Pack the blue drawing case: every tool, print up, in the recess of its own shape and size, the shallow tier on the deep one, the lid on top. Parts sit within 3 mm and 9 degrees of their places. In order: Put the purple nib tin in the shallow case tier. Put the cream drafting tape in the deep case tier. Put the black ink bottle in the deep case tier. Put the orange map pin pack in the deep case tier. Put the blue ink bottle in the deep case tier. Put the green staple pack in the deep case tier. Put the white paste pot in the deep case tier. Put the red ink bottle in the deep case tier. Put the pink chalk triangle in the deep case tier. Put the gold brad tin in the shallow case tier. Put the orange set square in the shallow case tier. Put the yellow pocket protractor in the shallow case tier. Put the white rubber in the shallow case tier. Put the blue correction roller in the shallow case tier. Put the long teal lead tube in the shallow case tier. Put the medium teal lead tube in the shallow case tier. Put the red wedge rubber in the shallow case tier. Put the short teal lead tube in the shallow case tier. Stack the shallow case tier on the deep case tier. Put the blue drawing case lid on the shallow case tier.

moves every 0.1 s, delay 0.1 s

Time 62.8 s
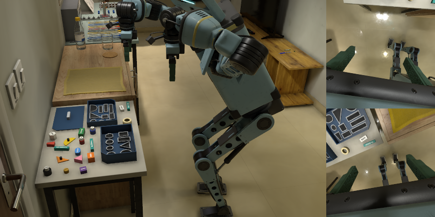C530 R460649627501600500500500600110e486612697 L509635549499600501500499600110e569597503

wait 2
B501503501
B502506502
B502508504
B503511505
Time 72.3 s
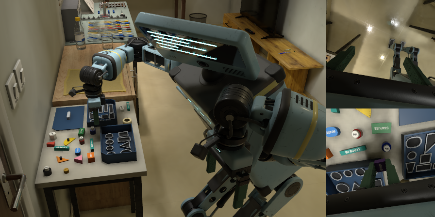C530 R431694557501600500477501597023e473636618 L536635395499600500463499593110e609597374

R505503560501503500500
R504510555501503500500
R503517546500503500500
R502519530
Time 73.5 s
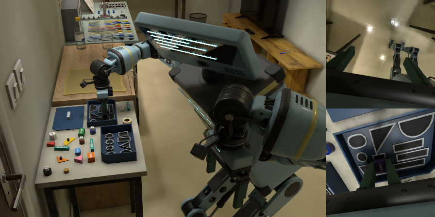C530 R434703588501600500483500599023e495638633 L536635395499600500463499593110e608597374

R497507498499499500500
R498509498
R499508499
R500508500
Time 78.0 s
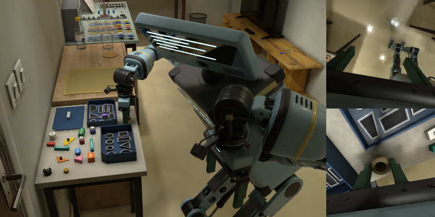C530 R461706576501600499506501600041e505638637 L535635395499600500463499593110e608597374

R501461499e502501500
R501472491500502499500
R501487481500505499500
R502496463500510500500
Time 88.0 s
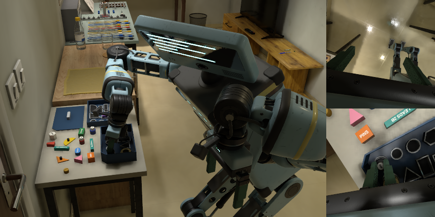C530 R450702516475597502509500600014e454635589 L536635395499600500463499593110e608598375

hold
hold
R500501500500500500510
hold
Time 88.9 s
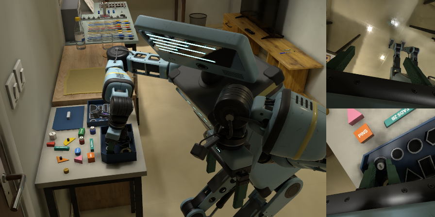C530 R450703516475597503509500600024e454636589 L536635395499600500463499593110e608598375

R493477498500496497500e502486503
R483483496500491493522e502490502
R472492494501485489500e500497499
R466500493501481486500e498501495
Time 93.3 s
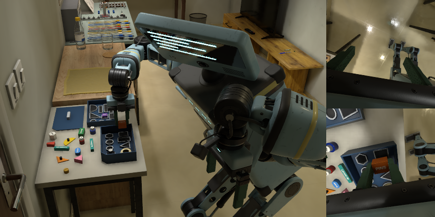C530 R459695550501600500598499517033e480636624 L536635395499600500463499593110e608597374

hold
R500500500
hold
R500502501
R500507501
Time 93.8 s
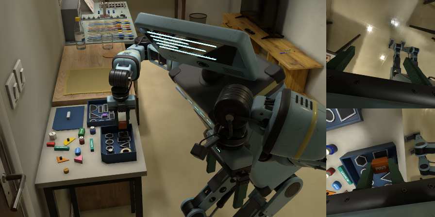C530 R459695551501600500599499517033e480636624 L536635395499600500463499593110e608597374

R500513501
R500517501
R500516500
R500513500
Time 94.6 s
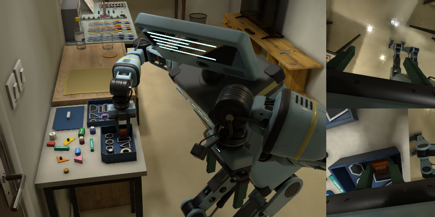C530 R459706551501600500599499517033e480638624 L536635395499600500463499593110e608597374

hold
hold
R500502501500500499510
R500502501500500499506
R500501500
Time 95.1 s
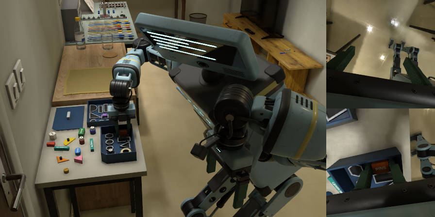C530 R459707551501600500599499517042e480638624 L536635395499600500463499593110e608597374

hold
R500494500
R500483500500500501500
R500474500
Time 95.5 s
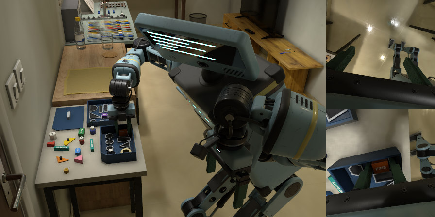C530 R459705551501600500599499517039e480638624 L536635395499600500463499593110e608597374

R500469500
R497474500500500500489
R491486501
R480497503
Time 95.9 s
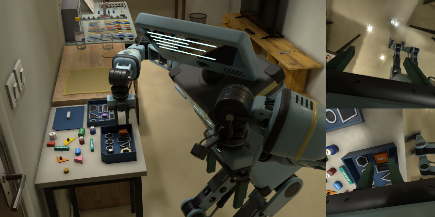C530 R458694551500600500599500517027e481636625 L536635395499600500463499593110e608597374

R466500506
R456500508
R450500509
R451501509e486496488
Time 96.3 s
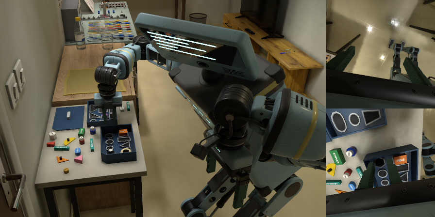C530 R443694554501600500599499517028e479635623 L536635395499600500463499593110e608597374

R456504508500500500500
R465506506
R480509504
R491507502
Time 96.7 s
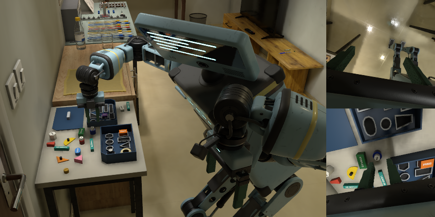C530 R426696557501600499599499517028e473635618 L535635395499600500463499593110e608597374

R497504501
hold
hold
R501508499501499500500
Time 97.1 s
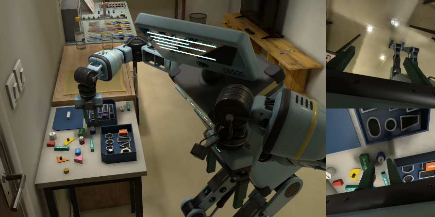C530 R425697558501600500599499517028e472635617 L536635395499600500463499593110e608597374

R501516499
R501519500
R500517500
R500511500
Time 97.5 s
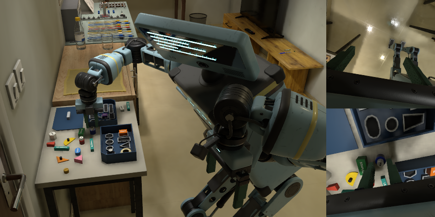C530 R425704557501600501598499518028e472637617 L536635395499600500463499593110e608597374

R500506500500500500472
hold
hold
hold
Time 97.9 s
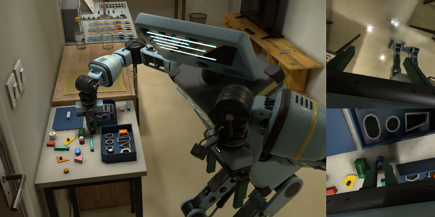C530 R425706557501600501598499518015e472637616 L536635395499600500463499593110e608597374

R500498500
R500488500
R500477500
R500466500
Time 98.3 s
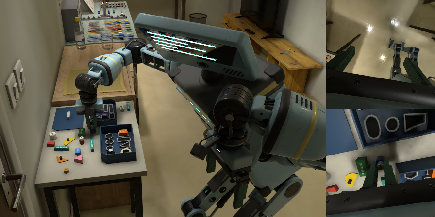C530 R425703557501600500598499518014e472637616 L535635395499600500463499593110e608597374

R501461499e501488501
R507471494e500489500
R514487487
R526497475
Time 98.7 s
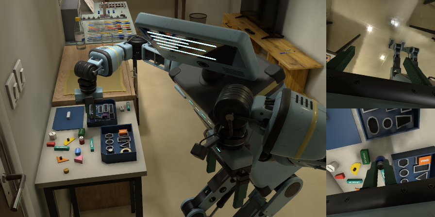C530 R427690556501600500598499518014e472633617 L536635395499600500463499593110e608597374

R535499465
R539502463
R536506466
R524509477e491499490
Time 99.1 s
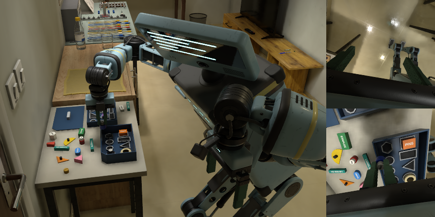C530 R441690542500600501598499518014e469632613 L536635395499600500463499593110e608597374

R512509488e495498494
R504505496
R502502499
hold
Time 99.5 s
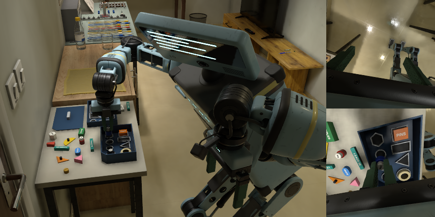C530 R446693537501600501598499518014e466632610 L536635395499600500463499593110e608597374

hold
R499505500
R498511499499501500500
R499516499
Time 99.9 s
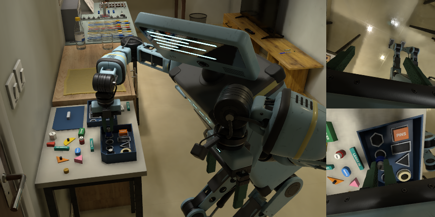C530 R446694537501600501598499517014e466632610 L536635395499600500463499593110e608597374

R500517500
R500515500
R499512500
R500511500
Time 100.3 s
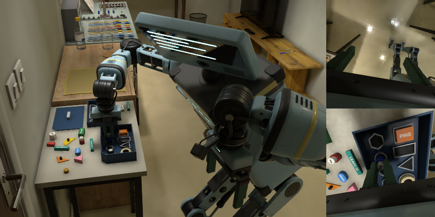C530 R446701537501600500599499517014e466635610 L536635395499600500463499593110e608597374

R500511500
R500508500
R500504499
hold
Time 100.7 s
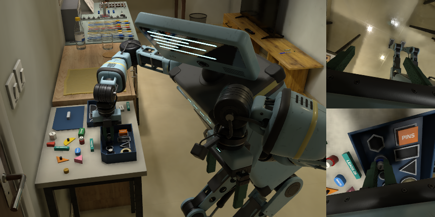C530 R446704537501600500599499517014e466637610 L536635395499600500463499593110e608597374

hold
R500500499500500500510
hold
hold
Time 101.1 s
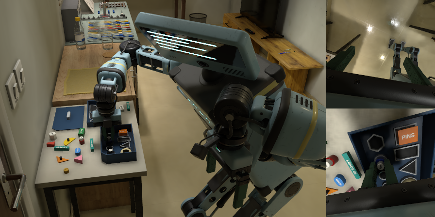C530 R446704536501600501599499517024e466637609 L536635395499600500463499593110e608597374

hold
R500494501
R500484501
R496477502
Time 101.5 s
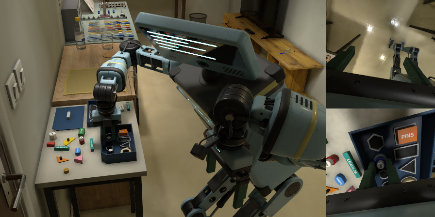C530 R446701537501600500599499517024e466636610 L536635395499600500463499593110e608597374

R491476505500501500500
R480482511500502500513
R467492517500503500500e503494504
R457499522500505500500
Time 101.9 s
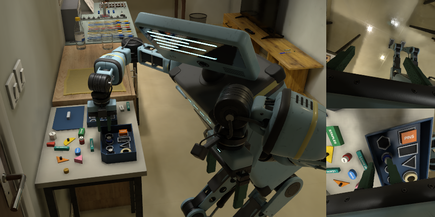C530 R440694540501600500599499515035e467634611 L536635395499600500463499593110e608597374

R451500525500505500500
R453501525500505500500
R458504522500505500500
R469507516
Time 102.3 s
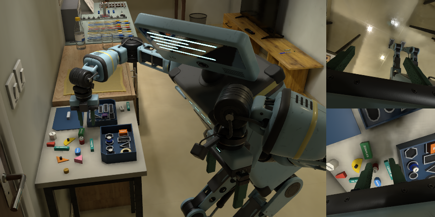C530 R420695550501600500600499507037e467633611 L536635395499600500463499593110e608597374

R482509510
R492508504501501501500
R497504501
hold
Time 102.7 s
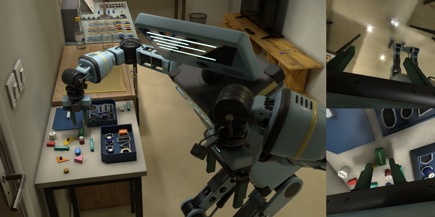C530 R413698554501600500600499505037e465635609 L536635395499600500463499593110e608597374

hold
R501506500
R501513501
R501519501
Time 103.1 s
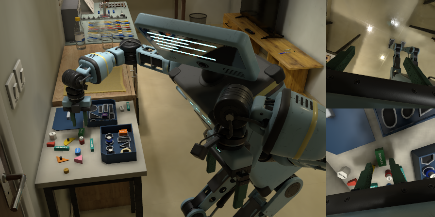C530 R413700554501600500600499505037e465636609 L536635395499600500463499593110e608597374

R500521500
R500518499
R500513500
R500508500
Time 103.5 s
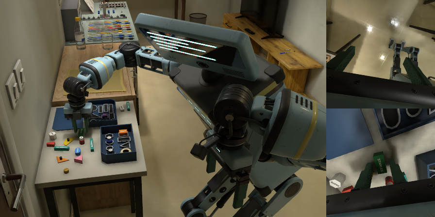C530 R414708554501600500600499505037e465638609 L536635395499600500463499593110e608597374

R500504500499500500462
hold
hold
hold
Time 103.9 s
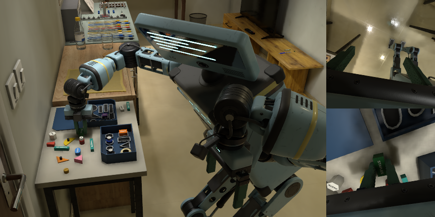C530 R414709554501600500600499505021e465639609 L536635395499600500463499593110e608597374

R500498500
R500489500e500493500
R500477500
R500465500
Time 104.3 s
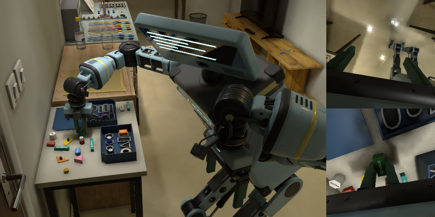C530 R413706554501600500600499505021e465638609 L535635395499600500463499593110e608597374

R501461501
R505471499501495500500
R513487497501487499500
R523496494500476500500
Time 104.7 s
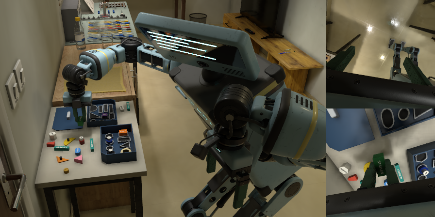C530 R415693554501600500599499510021e466633610 L536635395499600500463499593110e608597374

R533499491500466500500
R540500489500459500500e509499511
R543500488500456499500e509499510
R544500488500455499500e507498508
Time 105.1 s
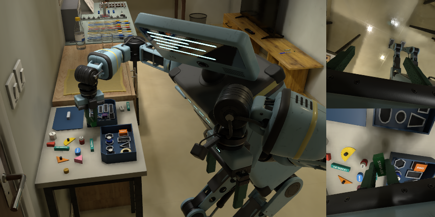C530 R430692550500600500581500559021e470633614 L536635395499600500463499593110e608597374

R543500489500455499500
R543500488500455500500
R543501488500457500500
R539503490500461499500
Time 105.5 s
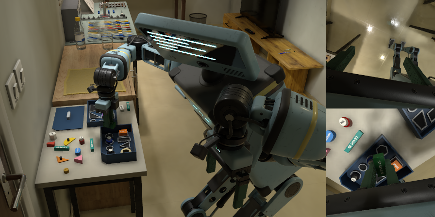C530 R448692544500600500527500596021e472633617 L536635395499600500463499593110e608597374

R532505492500467499500
R520508494500478500500
R511509496500488500500
R505506498
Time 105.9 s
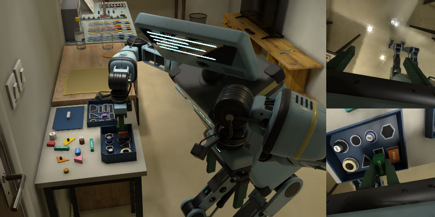C530 R460694541501600500485500599021e472635617 L536635395499600500463499593110e608597374

hold
R500500500500500500500
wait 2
R500505500
R500511500
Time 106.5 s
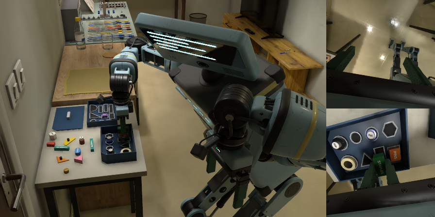C530 R461695541501600500483500599021e472635617 L536635395499600500463499593110e608597374

R500515500e499500500
R499517500e499502499
R500515500
R500512500
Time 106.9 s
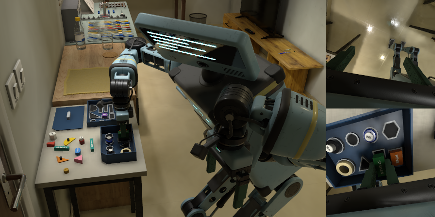C530 R461702541501600500483500599021e472636616 L536634395499600500463499593110e608597374

R500511500
R500511500
R500508500
hold
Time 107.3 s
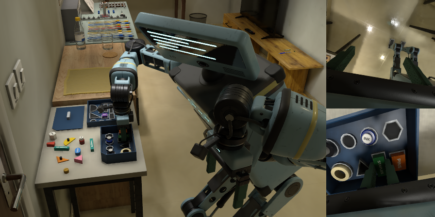C530 R461707541501600500483500599021e471638616 L536635395499600500463499593110e608597374

hold
R500500500500500500510
R500500500500500500506
hold
hold
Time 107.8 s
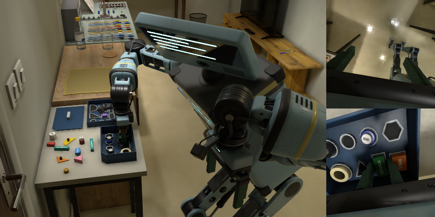C530 R461707541501600500483500599028e471638616 L536635395499600500463499593110e608597374

R501498500
R500489500
R498479500
R491473500
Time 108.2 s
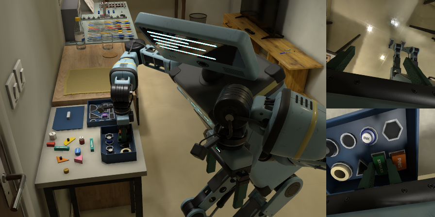C530 R461705541501600500483500599027e471638616 L536635395499600500463499593110e608597374

R480474501500500502514
R461484503499501504500
R445495504499501505500e495494495
R435500504499501506500
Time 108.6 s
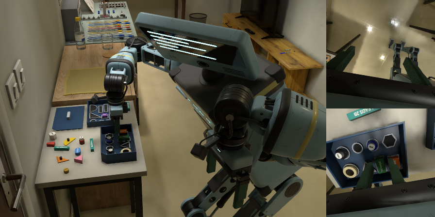C530 R452695541498600499484501599040e472635616 L536635395499600500463499593110e608597374

R430499504499502507500
R429500504499502507500
R428500504499502508500
R427500504499502508500
